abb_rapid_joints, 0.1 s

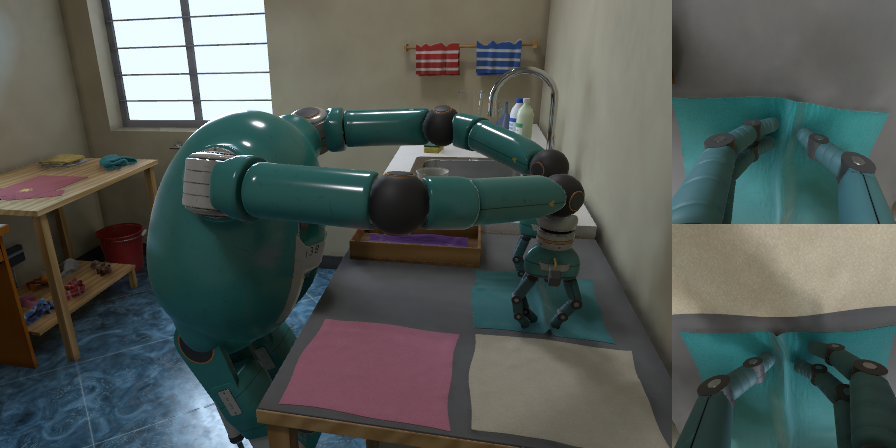R joints 102 34 -81 55 95 -84 -139, 611 -94 18, -1 1 -100, -100 -4 1, 28, tips 0 -19 146, 12 34 147, -12 18 147. L joints 105 34 -88 58 -79 81 46, 605 92 18, -1 1 -100, 100 3 -1, 21, tips 0 23 146, 12 -14 147, -12 -16 146. Torso joints 452. Base. Camera 516 -1000 524, -29 89 -35, 95 30 -4
T_ROB_R: MoveAbsJ [101.9,33.7,-80.8,55.5,95.5,-83.8,-139.3], vmax, fine, tool0;
T_ROB_R: g_MoveTo 27.7;
T_ROB_R: Set_thumb [0.0,-18.8,146.1];
T_ROB_R: Set_index [11.5,33.6,146.8];
T_ROB_R: Set_middle [-11.5,18.4,146.8];
T_ROB_L: MoveAbsJ [105.2,34.4,-87.9,57.7,-79.3,80.9,46.1], vmax, fine, tool0;
T_ROB_L: g_MoveTo 21.3;
T_ROB_L: Set_thumb [0.0,23.3,146.3];
T_ROB_L: Set_index [11.5,-13.9,146.8];
T_ROB_L: Set_middle [-11.5,-16.4,146.3];
Set_torso [451.9];
Set_base [0.0,0.0,0.0];

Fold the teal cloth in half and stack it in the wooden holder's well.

T_ROB_R: MoveAbsJ [101.8,33.7,-80.8,55.6,95.5,-83.6,-139.3], vmax, fine, tool0;
T_ROB_R: g_MoveTo 19.0;
T_ROB_R: Set_thumb [0.0,-12.3,145.6];
T_ROB_R: Set_index [11.5,32.7,147.2];
T_ROB_R: Set_middle [-11.5,12.9,146.8];
T_ROB_L: MoveAbsJ [105.2,34.2,-87.9,57.5,-79.2,81.1,46.0], vmax, fine, tool0;
T_ROB_L: g_MoveTo 17.6;
T_ROB_L: Set_thumb [0.0,23.6,145.1];
T_ROB_L: Set_index [11.5,-8.9,146.8];
T_ROB_L: Set_middle [-11.5,-12.4,146.3];
